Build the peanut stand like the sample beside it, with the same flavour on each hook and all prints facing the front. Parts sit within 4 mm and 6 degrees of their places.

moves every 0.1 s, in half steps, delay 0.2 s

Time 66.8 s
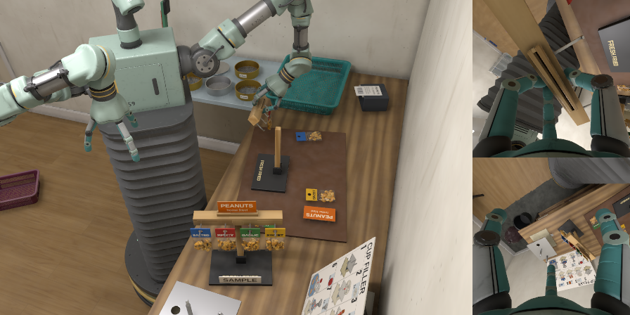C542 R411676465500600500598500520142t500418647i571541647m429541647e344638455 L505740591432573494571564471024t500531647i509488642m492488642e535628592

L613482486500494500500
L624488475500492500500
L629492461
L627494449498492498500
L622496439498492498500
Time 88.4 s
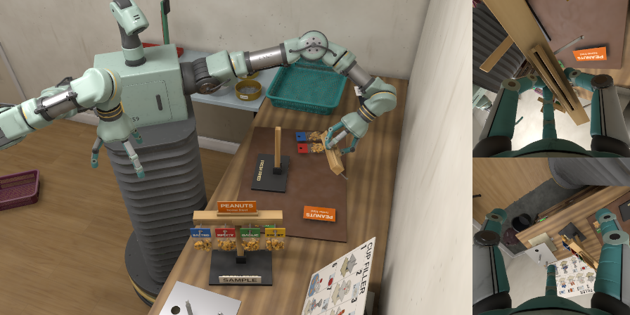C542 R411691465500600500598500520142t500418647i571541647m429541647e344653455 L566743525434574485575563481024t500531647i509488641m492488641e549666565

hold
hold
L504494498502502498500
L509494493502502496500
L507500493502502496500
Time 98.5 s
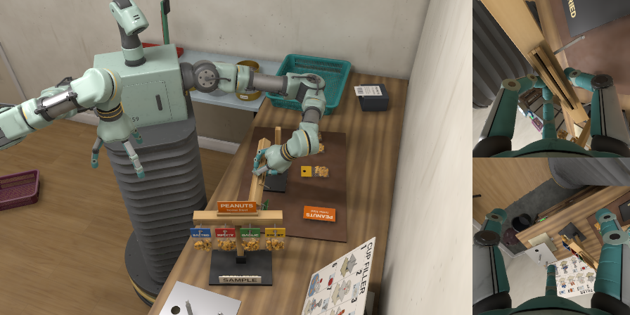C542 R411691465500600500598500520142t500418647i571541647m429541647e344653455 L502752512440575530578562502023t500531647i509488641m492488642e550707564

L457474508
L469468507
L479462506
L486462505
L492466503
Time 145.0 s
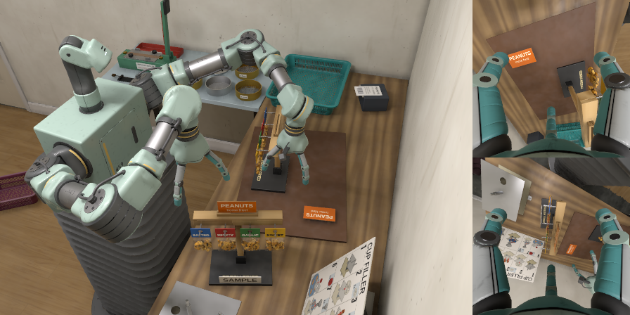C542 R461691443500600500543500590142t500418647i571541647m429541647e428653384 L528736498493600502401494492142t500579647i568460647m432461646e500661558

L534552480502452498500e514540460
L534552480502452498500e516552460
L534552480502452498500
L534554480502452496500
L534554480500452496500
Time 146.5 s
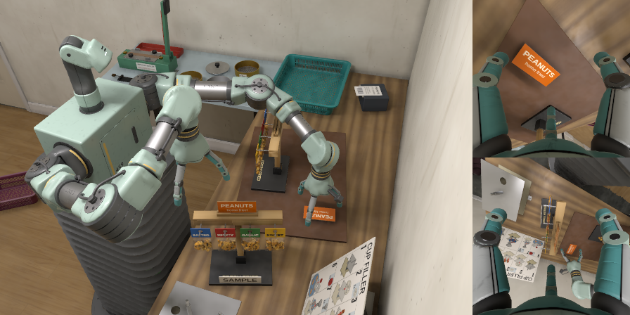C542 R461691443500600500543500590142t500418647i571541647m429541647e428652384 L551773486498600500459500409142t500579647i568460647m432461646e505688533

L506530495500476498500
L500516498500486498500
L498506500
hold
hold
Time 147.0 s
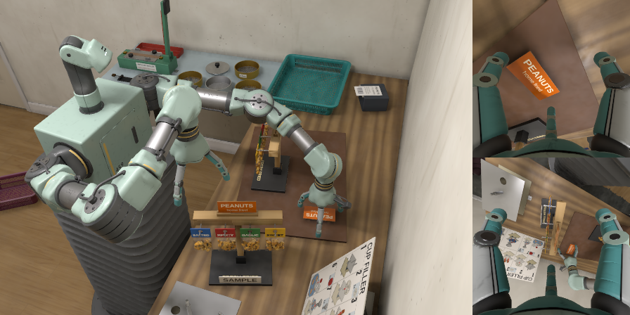C542 R461691443500600500543500590142t500418647i571541647m429541647e428652384 L554783484500600500481500402142t500579647i568460647m432461646e504696526

L496496500
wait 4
L494494503
hold
hold
hold
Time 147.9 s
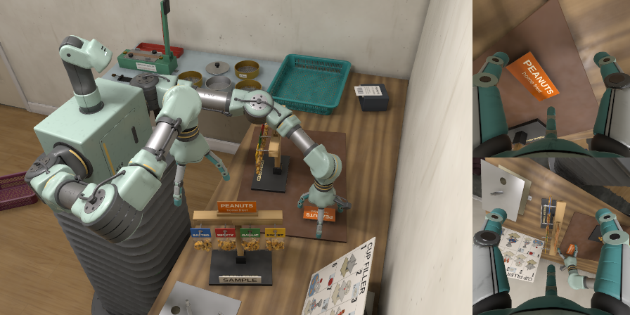C542 R461691443500600500543500590142t500418647i571541647m429541647e428653384 L554783484500600500482500402142t500579647i568460647m432461646e504696526

hold
L498512504
L499528506502500500500
L497536506
L496530502
L496518500
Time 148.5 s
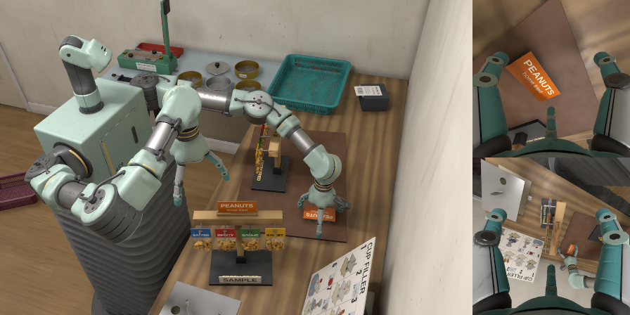C542 R461691443500600500543500590142t500418647i571541647m429541647e428652384 L554785485500600500482500402142t500579647i568460647m432461646e503697526

hold
hold
L494498503t500495500i497502500m504503500
Lt500488500i490506500m510506500
Lt500496501i495503502m505503502
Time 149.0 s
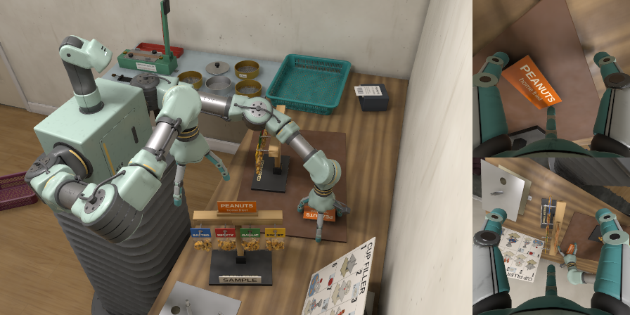C542 R461691443500600500543500590142t500418647i571541647m429541647e428652384 L554789485500600501482501402142t500579647i568460647m432461646e502701524

Lt500500499i499501500m502501500
Lt500500499
Lt500498499i502498499m499499499
Lt500496500
Lt500499500i499500500m502501500
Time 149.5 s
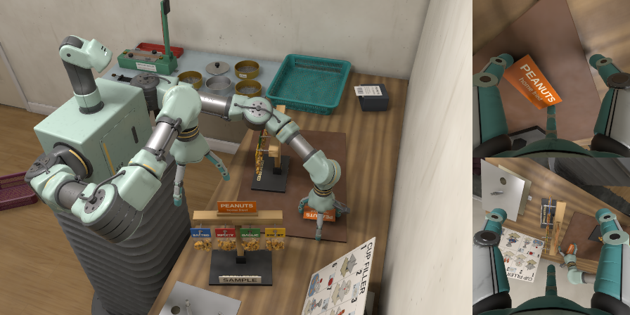C542 R461691443500600500543500590142t500418647i571541647m429541647e428652384 L554790485500600501482501402128t500572646i563464647m438465647e503701525

Lt500496501i493504501m508504501
Lt500498500i496502500m504502500
Lt500501500i500501500m501501500
Lt500498500i495502501m506502501
Lt500494501i490505502m511505502
Lt500492501i487506502m513507502
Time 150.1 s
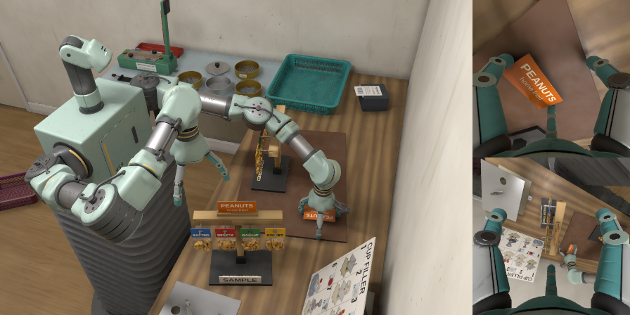C542 R461691443500600500543500590142t500418647i571541647m429541647e428653384 L554790485500600501482501402124t500568647i563464647m439466646e503701525

Lt500494501i488505503
hold
hold
hold
hold
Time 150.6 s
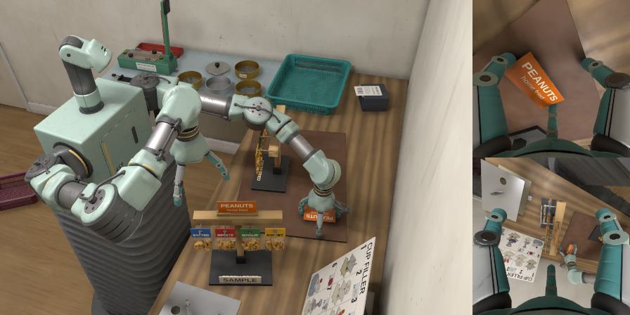C542 R461691443500600500543500590142t500418647i571541647m429541647e428652384 L554789485500600501482501402115t500561648i562468648m441470647e503701525

hold
Lt500507499i496498499m501496500
Li495498498m501496499
Lm501495499
L496494500i494499499m503497499
L496490500m505498500
L496484500m506499501
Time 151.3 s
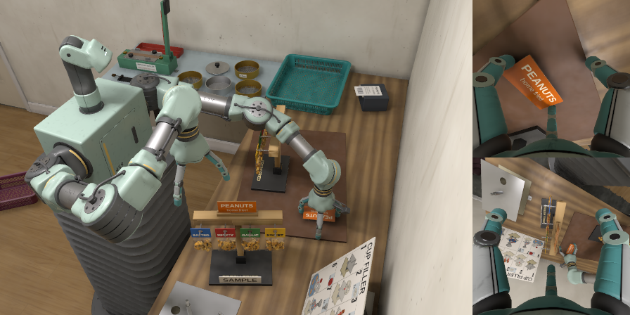C542 R461691443500600500543500590142t500418647i571541647m429541647e428653384 L554790485500600501482501402123t500567647i561465646m438465646e503701525

L496478502i494501501
L496470502m507501502
L496464502i493502502m508502502
L496454500m508503502
L494446499i492502502m509503502
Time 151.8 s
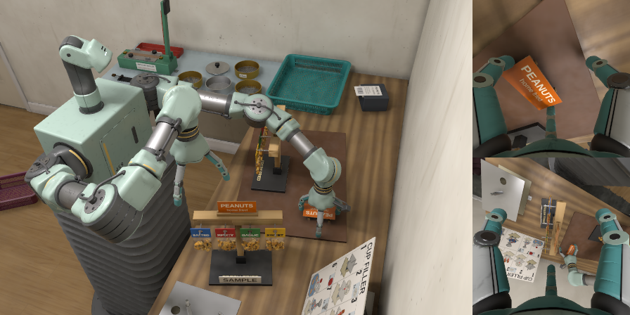C542 R461691443500600500543500590142t500418647i571541647m429541647e428652384 L554786485500600501482501402124t500568647i560465645m438463646e503699526

L493420495i492502502m509503502e504446504
L489398489i491503502m509503502
L486380483m510503502
L484376482i490503502m510503501
L484374482
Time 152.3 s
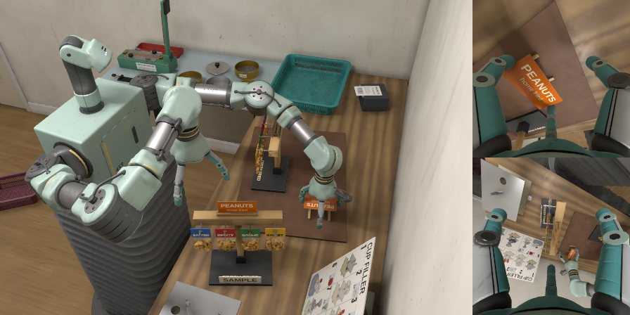C542 R461691443500600500543500590142t500418647i571541647m429541647e428652384 L553772484500600501482501402122t500568647i561466646m439465646e504689529

L486372483i489502502m511503501
L486372481
L486372481i488502501
L486376481m512502501
L486384483i487502501
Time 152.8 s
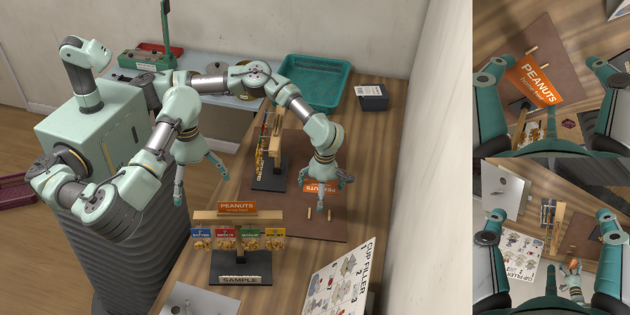C542 R461691443500600500543500590142t500418647i571541647m429541647e428652384 L551747480500600501482501402122t500568647i561466646m440466646e503673530

L489414489
L491450493i486502502m513502502
L494478499
Li486502502m514502502
Li486502502
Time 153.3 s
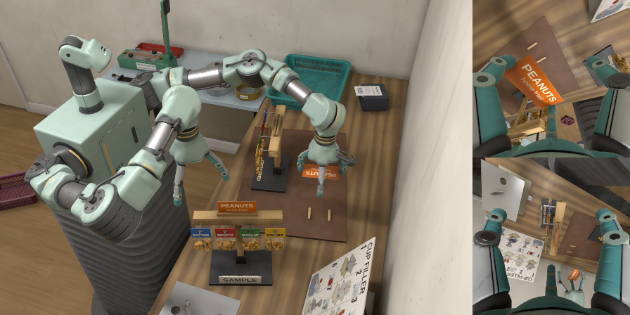C542 R460691443500600500543500590142t500418647i571541647m429541647e428652384 L549729477500600501482501402121t500568647i560466646m439466646e501662529

Li485502502
Li487502501m513502501
Li505499499m495499499
Li510498499m491498499
Li510498499m490498499
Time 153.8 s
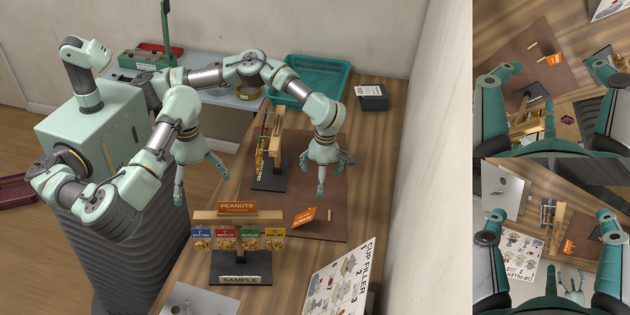C542 R461691443500600500543500590142t500418647i571541647m429541647e428652384 L549728477500600501482501402106t500568647i547468648m452468648e501662529

hold
hold
L498500500
Li501500500
hold
hold
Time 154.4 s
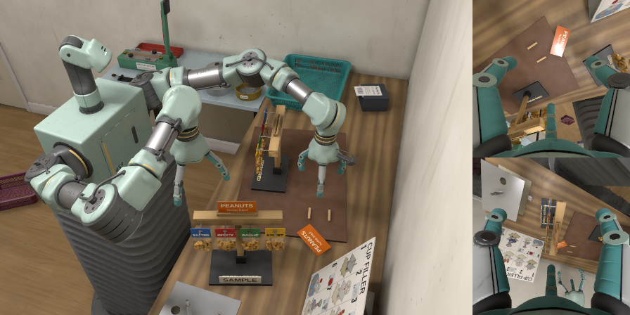C542 R461691443500600500543500590142t500418647i571541647m429541647e428652384 L549728477500600501482501402118t500567647i558466647m442466647e501662529

hold
L496472500t500508500i508496500m493496500e495490486
L496448500t500512500i510494500m490494500e490478483
L496430500m491495500
L494430501
L496448500e495496486
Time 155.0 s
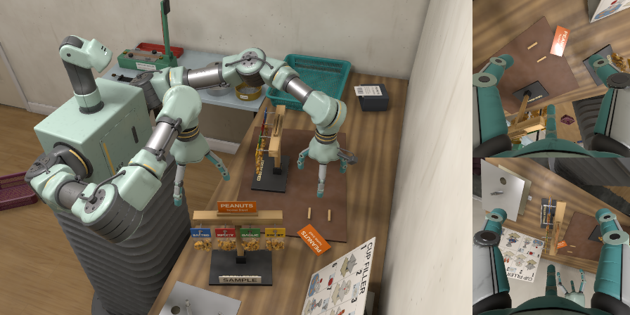C542 R461691443500600500543500590142t500418647i571541647m429541647e428652384 L550726477500600501482501402133t500575647i565463647m436463647e500660528

L496468500e501508488
hold
L498494502
hold
hold
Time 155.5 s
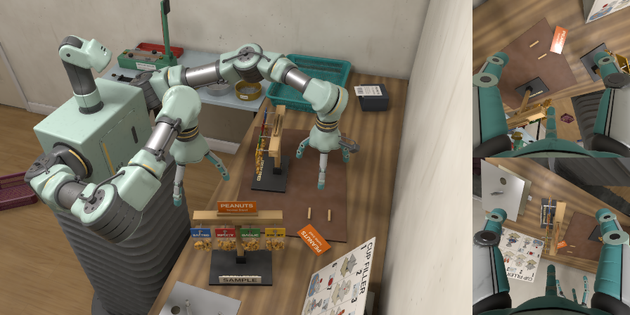C542 R461691443500600500543500590142t500418647i571541647m429541647e428653384 L549716477500600501482501402142t500580647i568460647m431460647e499657527

hold
L491528495500510502500
L489560487502520502500
L486596479504530504500
L485614473504536502500
L483624470504540504500
